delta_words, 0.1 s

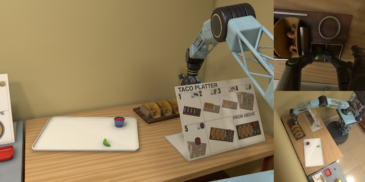R 316 559 1244, 0 100 -1, 88 0 47, 13, tips 0 -20 176, 30 107 170, 0 17 179, -30 107 170. Camera 1461, 1 37 93, 100 -4 0

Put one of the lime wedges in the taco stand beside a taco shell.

R right 0 open 4t500497500i500500500m500502500r500500500
